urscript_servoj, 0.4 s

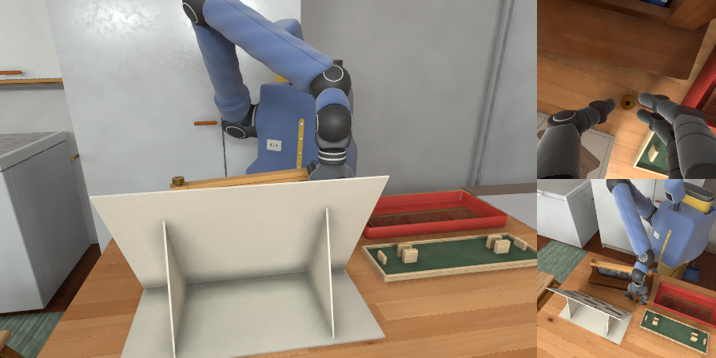R joints 136 -9 -120 98 -45 40 63, 621 267 896, -1 0 -100, -74 67 0, 36, tips 0 -29 177, 15 29 178, -15 29 178. Torso joints 449. Base. Camera 1318 403 1283, -87 -36 -33, -37 93 -2
servoj([2.3717, -0.1579, -2.0952, 1.7138, -0.7923, 0.6986, 1.1053])
rq_move(195)
set_thumb([0.000, -0.029, 0.177])
set_index([0.015, 0.029, 0.178])
set_middle([-0.015, 0.029, 0.178])
set_torso([0.449])
set_base([0.000, 0.000, 0.0000])

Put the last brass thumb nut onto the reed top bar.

servoj([2.3548, -0.1688, -2.1089, 1.7250, -0.7778, 0.6636, 1.1277])
rq_move(196)
set_base([0.000, 0.000, 0.0004])
